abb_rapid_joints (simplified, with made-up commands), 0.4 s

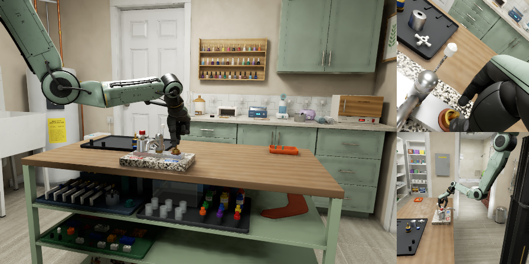R joints 46 17 81 30 -76 -54, 551 -326 920, 1 0 -100, 99 12 1, 13, tips 19 33 148, 20 78 150, 8 53 83, -13 50 75. Torso joints 796. Base. Camera -402 -769 1143, 93 34 -17, 34 -94 2
MoveAbsJ [45.9,17.5,81.2,29.9,-75.8,-54.1], v10, fine, tool0;
g_MoveTo 13.4;
Set_thumb [19.2,32.9,148.5];
Set_index [20.5,77.9,149.9];
Set_middle [8.4,52.8,83.3];
Set_ring [-13.4,49.6,75.0];
Set_torso [796.4];
Set_base [0.0,0.0,0.0];

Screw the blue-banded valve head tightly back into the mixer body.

MoveAbsJ [44.6,18.8,92.0,28.5,-85.9,-47.1], v200, fine, tool0;
g_MoveTo 30.1;
Set_thumb [19.2,21.9,148.5];
Set_index [19.4,88.9,149.9];
Set_middle [8.3,52.8,86.3];
Set_ring [-13.4,48.6,79.3];
